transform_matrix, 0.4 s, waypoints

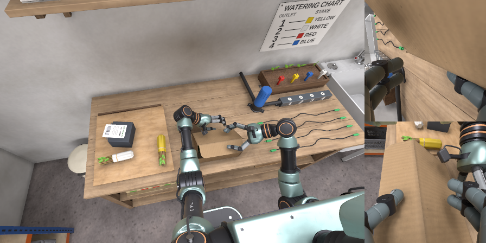R 450 -32 172, 22 80 -56, 97 -14 19, 58, tips 0 -38 146, 12 37 147, -12 37 146. L 568 -35 82, -10 -81 -58, 4 57 -82, 57, tips 0 38 146, 12 -36 146, -12 -37 147. Base. Camera 139 252 922, 50 -10 -86, -20 -98 0
right matrix: -0.072 0.972 0.224 0.450 0.588 -0.141 0.797 -0.032 0.806 0.189 -0.561 0.172; gripper: 0.058; thumb: 0.000 -0.038 0.146; index: 0.012 0.037 0.147; middle: -0.012 0.037 0.146
left matrix: -0.995 0.036 -0.097 0.568 0.100 0.575 -0.812 -0.035 0.026 -0.817 -0.576 0.082; gripper: 0.057; thumb: 0.000 0.038 0.146; index: 0.012 -0.036 0.146; middle: -0.012 -0.037 0.147
base: 0.000 0.000 0.000

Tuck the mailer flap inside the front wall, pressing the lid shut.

right matrix: -0.176 0.959 0.221 0.453 0.597 -0.075 0.799 -0.030 0.783 0.273 -0.560 0.157; gripper: 0.057; index: 0.012 0.036 0.147
left matrix: -0.995 0.031 -0.093 0.566 0.094 0.575 -0.813 -0.035 0.028 -0.817 -0.575 0.079; thumb: 0.000 0.038 0.145; middle: -0.012 -0.038 0.147
base: 0.000 0.000 0.001
